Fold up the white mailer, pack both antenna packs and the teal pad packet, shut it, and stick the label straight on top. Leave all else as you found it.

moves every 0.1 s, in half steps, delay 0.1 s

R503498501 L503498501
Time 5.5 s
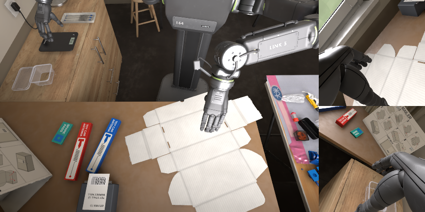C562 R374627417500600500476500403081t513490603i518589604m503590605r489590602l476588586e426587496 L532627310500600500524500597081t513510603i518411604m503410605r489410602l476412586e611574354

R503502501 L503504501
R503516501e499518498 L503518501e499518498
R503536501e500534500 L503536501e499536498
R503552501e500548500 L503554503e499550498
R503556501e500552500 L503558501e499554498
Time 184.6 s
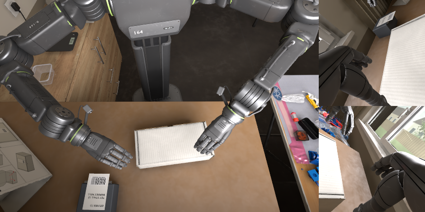C562 R462634280536591482582459459074t512496604i518583605m503583606r489583602l477583588e375595350 L533641295487598488572517567081t513509603i517413605m504412606r490413602l477415588e602581370

Rt501497500i498503500m500476493r500485499l500494502
Rt501495499i497505499m501459476r501460486l503471502
Rt500495499i496504499m502463463r502455466l506453485
Rm501479467r502470456l505459463
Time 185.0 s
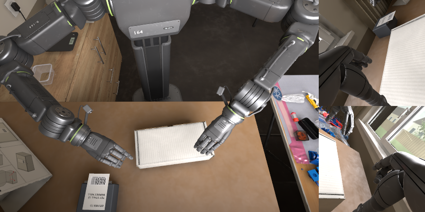C562 R462634280536591482582459459063t513492604i515587605m504548590r490553595l479562593e375595350 L533641295487598488572517567081t513509603i517413605m504412606r490413602l477414587e602581370

Rm501494484l503482461
Rm501498494
Rm500500496l500501492
Rm500500497l500500498 Lt500502500
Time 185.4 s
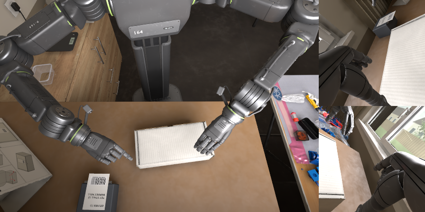C562 R462634280536591482582459459060t512489603i513587604m505536565r491534556l482533552e375595350 L533641295487598488572517567081t513509603i517413605m504412606r490413602l477414587e602581370

Rl500500499 Lt514493502i501495498m500498499r500499500
Lt540468497i502483492m500487498r499493498l499498499
Lt549443482i504471481m500476493r498488496l496493496
Lt531427466i504473480m500469487r497474486l493487490
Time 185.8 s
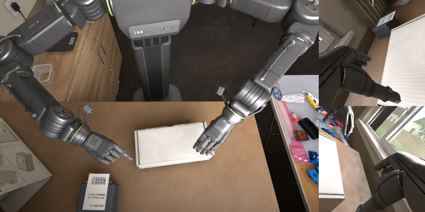C562 R462634280536591482582459459060t512489603i513587604m505536563r491534556l482533551e375595350 L533641295487598488572517567076t541492604i519403601m504404605r489408601l476413586e602581370

Lt497432461i503484486m500477487r497476486l492487489
Lt482456474m500488491l494489489
Lt486483490i501497496m500492492r499493493
Lt490495499
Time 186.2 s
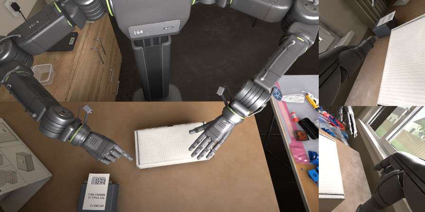C562 R462634280536591482582459459060t512490603i513587604m505536563r491534556l482533551e375595350 L533641295487598488572517567024t553416563i522383586m503376591r486382587l468399574e602581370

Lt495498500r500498497l499499498
R506498504498502496500 Li500497497r499497497
R519500503493502488500 Lt499499499
R538500503485506476500 Lr500499499l500500499
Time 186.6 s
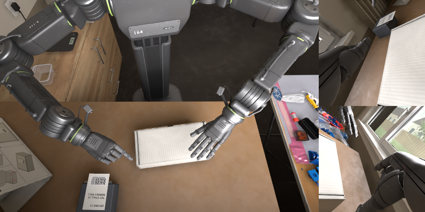C562 R462634281537591481581458459060t512490603i513587604m505536563r491534556l482533551e375595350 L533641295487598488572517567024t547413563i522382584m503372586r485378582l467398574e602581370

R553498501477512462500 Li500498497r500500499l500500499
R555494500472524451500 Li500498497r500501500
R545494498469536444500 Ll499497497
R523496497471552443500e512580528
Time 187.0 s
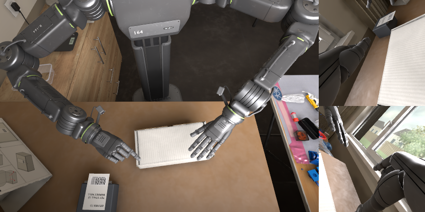C562 R471633280554577466566437459060t512490603i513587604m505536563r491534556l482533551e376601351 L534641295487598488572517567024t547413562i522381583m503372586r485379582l467400576e602581370

R492502497474564446500e510584539 Li501498498r500499500
R462514497480574454500e509582546
R435526502487578464500e510576553
R424534506493576475500e509566551 L499498503i500498497r500500499
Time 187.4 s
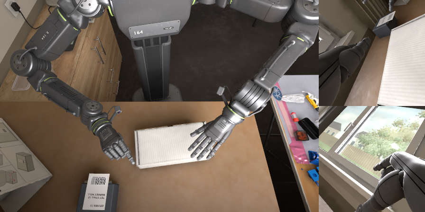C562 R469633278556554437528416453060t512490603i513587604m505536563r491534556l482533551e377614357 L534641295487598488572517567025t547413562i523379581m503372586r485378582l466397573e602581370

R425536513499564483500e506550545 Li500499498r500499498
R442530512502548490500e505536533 Lr500500499
R463518510502528495500 Lr500500501
R483508505501514497500 Li500499498
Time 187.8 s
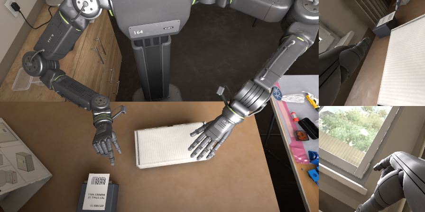C562 R457638279536548420502414449060t512490603i513587604m505536563r491534556l482533551e378622364 L533641295487598488572517567025t547413562i523380582m503372586r485378581l466397572e602581370

hold
Lr500500499
Lr500499498
Lr500500499
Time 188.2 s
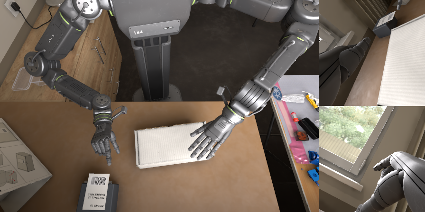C562 R456639279533549419499414448060t512490603i513587604m505536563r491534556l482533551e378623366 L533641295487598488572517567024t547413562i522381583m503372586r485378582l466397572e601581370

R499500503t500502501i500499500 Lr500500501
R490508502t500505502i500495502m500500499r500500499l500500499
R479518502t500502501i500498501m500501500r501500500
R471524504498500501500t500502500i500499500m500501500 Lr500500499
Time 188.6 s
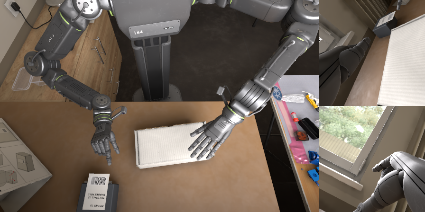C562 R455640279533548419499414448055t512493604i513583606m505536562r491534555l482533550e378623366 L533641295487598488572517567024t547413562i522381583m503372586r485378581l466397572e601581370

R467528503t500507502i500493502m500500499r500500499l501500499 Lr500499498
R466528502t500502501i500500499m500499500r499500500l501500500 Lr500500499
R468528503t500502500i500501499 Lr500501501
R468528503t500501499i500501498m500500501r500500501l500500501
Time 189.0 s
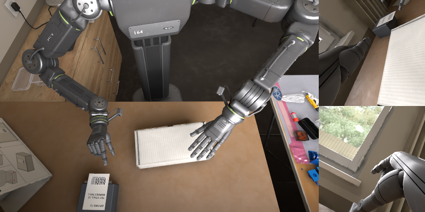C562 R450644279533548419499414449049t512497605i513579606m505536562r491534555l482533549e376622368 L533641295487598488572517567024t547413562i522381583m503372586r485378581l466397572e601581370

R468528503498500501500t500502499i500497499
R468528503t500504500i500496500
R470528502t500505500i500494500
R471528499t500505500 Li500498498
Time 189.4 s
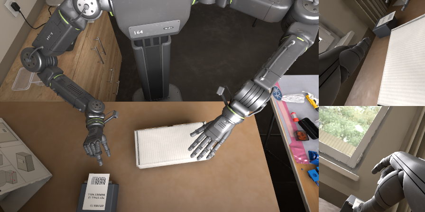C562 R444649279533547418500414450045t513499605i513577605m505537563r492534556l482533550e375622370 L533641295487598488572517567024t547413562i522381583m503372586r485379582l466397572e601581370

R474528496500502500500t500504500i500494500 Li500498497
R479526492t500504500
R484526487t500504500i500495500 Li500498497
R488526483t500504500 Li500498498
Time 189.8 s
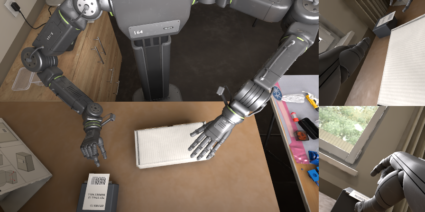C562 R440654278533547418499414450036t512505605i513570605m505537563r492534556l482533550e375622371 L533641295487598488572517567024t547413562i522380583m503372586r485379582l466397572e601581370

R489526479t500504500i500495500
R492524477t500504500
R494520476t500504500i499495500 Li500499498
R497516477t500504500
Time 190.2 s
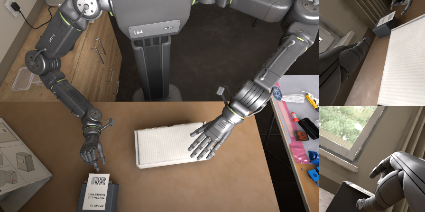C562 R438659274533547418499414450029t512510605i513565605m505537563r492534556l482533550e377624370 L533641295487598488572517567025t547413562i522379581m503372586r485379582l466397572e601581370

R499510477t500504500i500495500 Li500501500
R500508476t500504500 Li500501501
R500504476t500507500i500495500
R502504475t500505500i500496500
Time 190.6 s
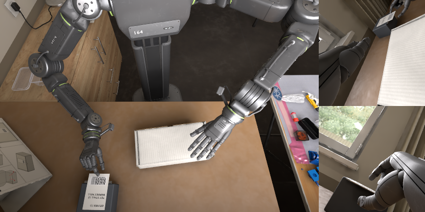C562 R438661270533547418499414450022t513514605i513560605m505537563r492534556l482533550e380626368 L533641295487598488572517567025t547413562i522379581m503372586r485379582l466397572e601581370

R501502478t500505500i500495500
R501498487t500505500i500496500
R499492494498500501500
R500492500t500505500
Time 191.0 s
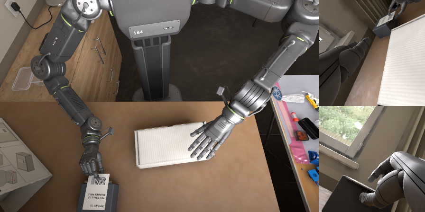C562 R438661266533547418499414450013t513521605i513555605m505537563r492534556l482533550e382628365 L533641295487598488572517567025t547413562i522379581m503372586r485379582l466397572e601581370

Rt501505499i501494499m500500499r500500499l500500499
Rt500502500i500499500m500500499l501500500
Rt500505499i500495499l500500499
Rt500511497i501490497m500500498r500500498l500500498
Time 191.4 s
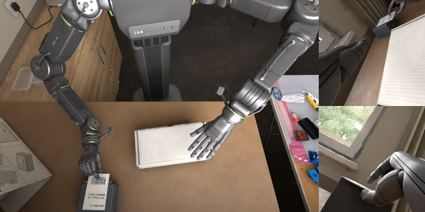C562 R438661266533547418500413450007t513525604i513552605m505537562r492534555l482533550e382628365 L533641295487598488572517567025t547413562i522379581m503372586r485379582l466397572e602581370

Rt499503500i500497500m500500501r500500501l500500501
Rt500501501i500500501m500500501r500500501l500500501
Rt500499502i500501502
Rt500502501i500498501
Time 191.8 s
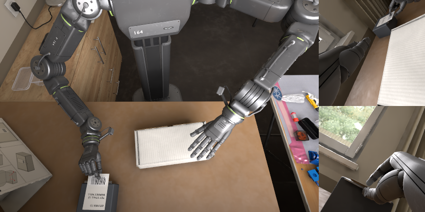C562 R438661266533547418500413450000t513530604i514548605m505537562r492534555l482533550e382628365 L533641295487598488572517567025t547413562i522379581m503372586r485379582l466397572e602581370

Rt500504500i500496500
Rt500506500i501495500
R502496504t500504499
R501488513t501511496i502489496m500500498r500500498l500500499
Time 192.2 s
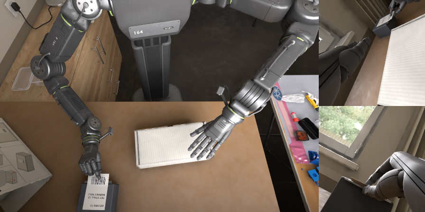C562 R438661266533547418500413450000t513533605i514545606m505537562r492534555l482533550e382628365 L533641295487598488572517567025t547413562i522379581m503372586r485379582l466397572e601581370

R501478522t502517492i503482491m500500497l501500498
R501468532t503519491i504479489r500500497
R503458542t503519491m500500497l501501498
R505454552i504481491r500500498l501500498
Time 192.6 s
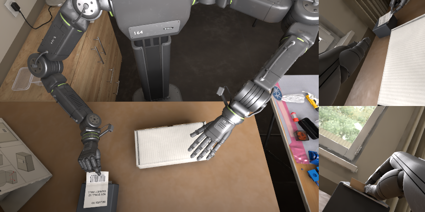C562 R438657269532547418500413450000t512536604i514542605m505537559r492534553l482533548e379626367 L533641294487598489572517567025t547413562i522379581m503372586r485379582l466397572e602581370

R510450554m500500497r500500498l500500498
R518442551t505518492r500500498l500500498e471464513
R529432546
R542420541i504481490m500500498r500500498l500500498
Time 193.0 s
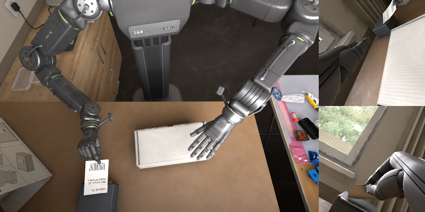C562 R440648278532547418499413450000t511536604i514542605m505537556r492534551l482533546e374621371 L533641295487598488572517567025t547413562i522379581m503372586r485379582l466397572e601581370

R547420534
R535442522
R520470511m500501498r500501498l500501499
R506488504
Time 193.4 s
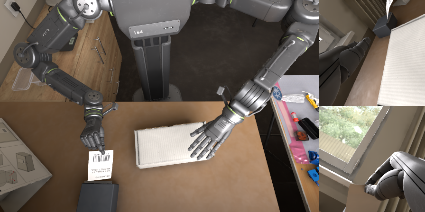C562 R447637283532547418499413450000t511536604i514542605m505537554r492534549l482533544e372617370 L533641295487598488572517567025t547413562i522379581m503372586r485379582l466397572e601581370

hold
hold
R506500508501500497500
R529504533500500485500t506519492r499501499l500501499
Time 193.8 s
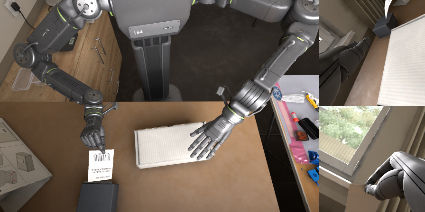C562 R447636283533547418499413450000t511536604i514542605m505538553r492535548l482534543e372617370 L533641295487598488572517567025t547413562i522379581m503372586r485379582l466397572e601581370

R557506562502500473500
R580508579500500465500
R591508581500502465500
R603508567499502468500
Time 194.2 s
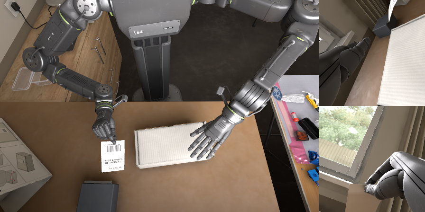C562 R457637292539542418486415450000t511536604i514543605m505538553r491535547l482535542e375623372 L533641295487598488572517567025t547413562i522379581m503372586r485379582l466397572e601581370

R610508553500500474500e587590500
R618506536500500480500t508519491r500501500e601586491
R624504525500500485500e612578487
R628504519501500487500e620570485
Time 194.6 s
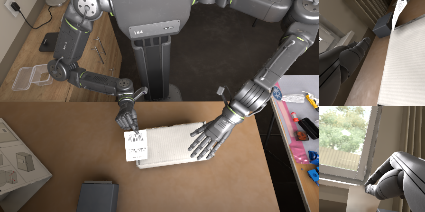C562 R476639301544536418473418450000t510536604i514542605m505538553r491536547l482535542e389639373 L533641295487598488572517567025t547413562i522379581m503372586r485379582l466397572e601581370

R629504516501498487500
R629504516501498487500
R620504516500498489500
R586502513
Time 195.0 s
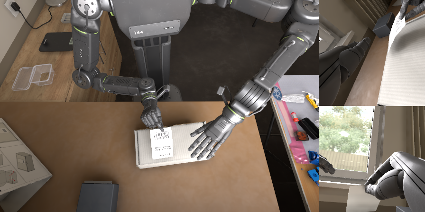C562 R498640303547532418467420450000t510536604i514542605m505538553r491536547l482535542e410650371 L534641295487598488572517567025t547413562i522379581m503372586r485379582l466397572e601581370

hold
Rt510519491i504482491
hold
hold
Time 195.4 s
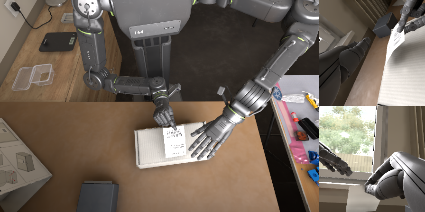C562 R507640304547531418466421450000t511536604i514542605m505538553r491536547l482535542e421653370 L534641295487598488572517567025t547413562i522379581m503372586r485379582l466397572e601581370

R498498501
R498502501500502496500
R497508499499504487500
R496516500498506486500 L499506503504506498500
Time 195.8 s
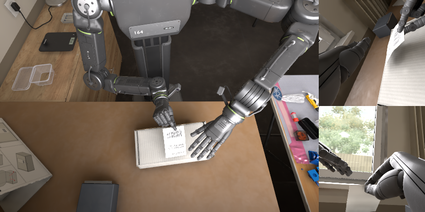C562 R507640304548531418465421450000t511536604i514542605m505538553r491536547l482535542e421653370 L534641295487598488572517567025t547413562i522379581m503372586r485379582l466397572e601581370

R496524502 L499518503513520499500
R498530505 L499528503520532502500
R498534510502500499500e506508524 L499534503524538505500
R497536514504500500500e505510533 L497534503524540505500
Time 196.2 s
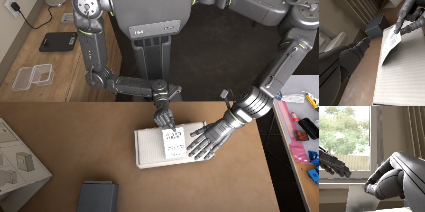C562 R506644304547528416459423451000t511536604i514542605m505538553r491536547l482535542e422654372 L534645295486599498579512560025t547413562i522379581m503372586r485379582l466397572e600584368

R496538517506500499500 L493536505524538505500
R496532515t511519491 L476536504519532503500
R496518511503500501500 L452540501514522503500
L443542498507512501500
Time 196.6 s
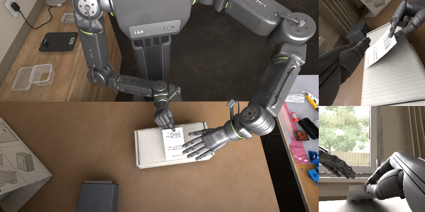C562 R506650306547530417459424449000t511536604i514542605m505538553r491536547l482535542e423655377 L532651296485598514590508543025t547413562i522379581m503372586r485379582l466397572e594592362

L452544499e463524470
L470544502e475522482
L488544503e485518491
L497544503e487526495
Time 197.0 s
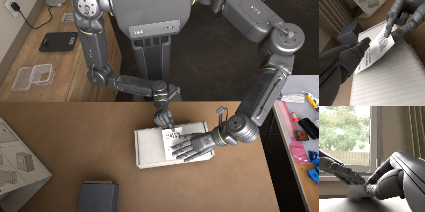C562 R506651306547531417460424449000t511536604i514542605m505538553r491536547l482535542e423655377 L525659295485597517592507540025t547413562i522379581m503372586r485379582l466397572e588596357

L499544503e488526497
Rt506510496i502491496 L499536503
R498500501t500501500i500499500 L499522503
Rt500499500i500501500 Lr500501501
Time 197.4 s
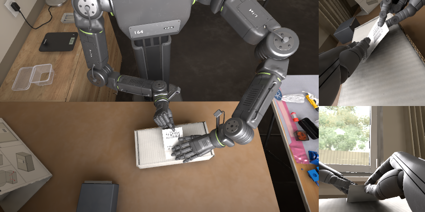C562 R506651306547531417460424449000t511536604i515543605m505538553r491536547l482535542e423655377 L525665296484597516591508540026t547413562i522379581m505369583r486376579l466397572e586600357

Rt500498500i499501500 Lr499502502
Rt501498500i499502500 Lr499503505
Rt501497500i499503500 Lm498503504r499504506
Rt502490500i499509500m500499503r500499503l500499503
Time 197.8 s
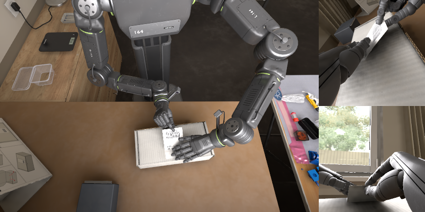C562 R506651306547531417460424449000t510534604i514545605m505538553r491536547l482535542e423655377 L525666296483597515591510540026t547413562i522379581m505369582r486375578l466397572e587601357

Rt503482500i499514500m500498504 Lm497504505r498504504
Rt503481500i499513500m500499506r500498506l501498505 Lm497505506
Rt503485499r500500503l500500503 Lm497505506r498504505
Rm500500504r500500503l500500502 L497508503m497505506r498505505
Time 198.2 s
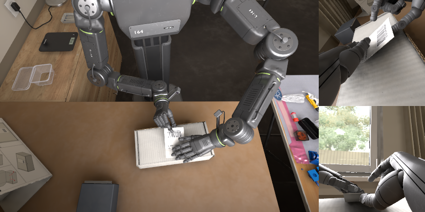C562 R506651306547531417460424449018t512516604i513558605m505536558r491534552l482533547e423655377 L525665295483597514591510540026t547413562i522379581m505369584r486376580l466397572e587601358

Rt503496500m500500502r500500502l500500501 Lm496505505r497505505
R497498508t502499500m500500502l500500501
R494498516t502501501r500500502 Lm496505505r497504504
R490496526t501505500i501495499r500499501l501499502 Lr498505505
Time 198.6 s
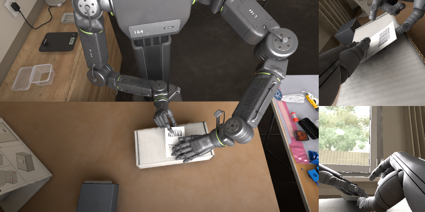C562 R506651307547530417460424449024t513512604i513560605m505536561r491534554l481534548e423655377 L525665295482597514591511540025t547413562i522379581m505371585r485377581l466397572e587601358

R489496531t501513499i502488497m500500499r500500499l501500500 Lm496505505r498504503
R487496532t501516498i502486497m500500497r500500498l501500498 Lm496505505r498505504
R488496529t500516497i501489497r500500497 Lm496505506r498504503
R491498524t498495501i498511502m500500502r500500502l500500501e493504525 Lr498505503
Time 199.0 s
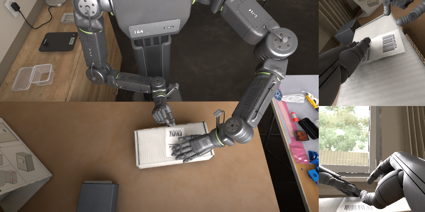C562 R504650312547531417460424449004t514525603i515548603m505536559r492534553l482533548e421655380 L525665296482597514591511540025t547413562i522379581m504371585r485378581l466397572e587601358

R494498516m500500502r500500502 Lr498503501
Rt499490502 Lm496505505r498503501
Rm500501501r500500501l500500501 Lm496505505r498504503
hold
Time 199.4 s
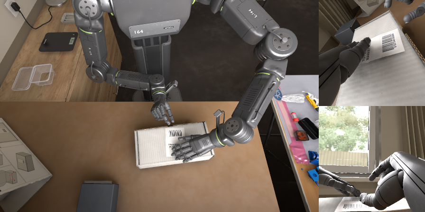C562 R503650314547531417460424449017t512518604i512560605m506536561r492534555l482533549e420656383 L525665296483597514591510539026t547413562i522379581m503370584r484377579l466397572e587601358

Lm497507507
Lm497507508r499504505
Lm497508508
R497502499 Lr499504506
Lm497508508r499505506
Lm497508508
Lm497508509r500505506
hold
Lr500505506
hold
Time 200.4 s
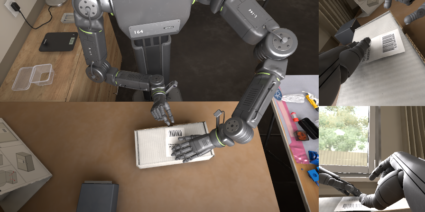C562 R503650314547530417460424449018t512518604i512561605m506537562r492534555l482533550e419656383 L525665296482597514591511540025t547413562i522379581m504370585r485377580l466397572e587601358

hold
L498510505506496493500m497507508r499506506
L497510508506492493500r499506507
L493510509506488493500
L494510511506488493500m497508508
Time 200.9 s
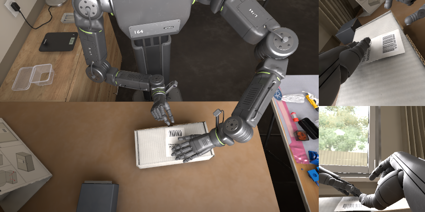C562 R503650314547530417460424449018t512518604i512561605m506537562r492534555l482533550e419656383 L524665296482597514590511542025t547413562i522379581m504370585r485377580l466397572e587601358

L494510511506486493500m497509508r499507507
L493510509506488493500m497508507
L495510509
Lm496508507r500507508
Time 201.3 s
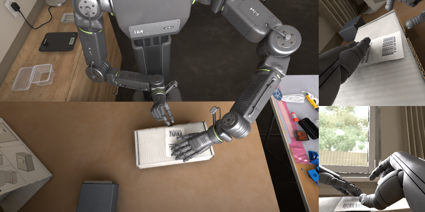C562 R503650314547530417460424449018t512518604i512561605m506537562r492534555l482533550e419656383 L523665297481597512587511548025t547413562i522379581m504371585r485378581l466397572e589600359

L500510504507498495500m496509508
Lm496508508r500508508
Lm496507507r500507507
Lr500507507
R479488502t500494500i500506500 L503504501503502492500m496508508r500508508
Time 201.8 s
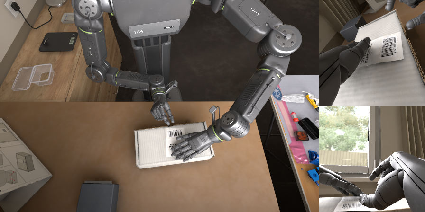C562 R503650314547530417460424449018t512518604i512561605m506537562r492534555l482533550e419656383 L523665297481597512586511550025t547413562i522379581m504372585r485378581l466397572e589600360

R444468507t500493500i500507500 L504494500497508488500
R411452506t500495500i500505500 L506482498493514488500
R392446503t500492500i500507500 L507474497490518487500
R385448497t500496500i500504500e392452501 L504474515486514487500r501505505
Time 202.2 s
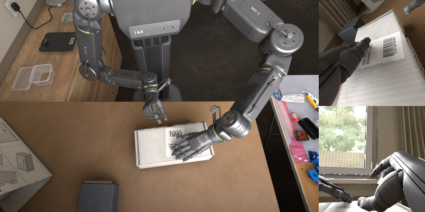C562 R493645315547531418460424448028t512512604i512567605m506537562r492534555l482533550e412654384 L524663297485598510589509544023t547413562i522379581m501375589r485382586l466397572e590598359

R383452491t500492500i500508500e387442496 L498482551478508483500m500502503r501499499
R382454488t500497500i500502500e387430494 L492498569479502487500m503495496r500494495e536458528
R379456487t500493500i500507500e389418495 L493514555486500493500m503493493r500494494e523478518
R378458485t500497500i500503500e392404496 L496528530m503495495r500496496e505502507
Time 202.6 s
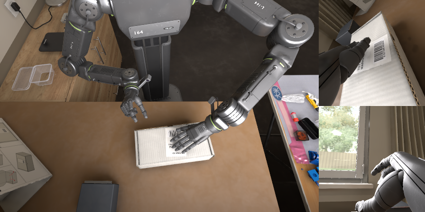C562 R474637313548531418460424448038t512505604i512574605m506537562r492534555l482533550e393645385 L524662303493600499592507540023t547413562i522379581m502376591r485381585l466397572e594593362

R379458482t500492500i500507500e395390495 L497538512m501497496r500498497e495518498
R401466484t500491500i500508500 L498534505r500498497e491520495
R440478491
L500500504m500502502r500499499
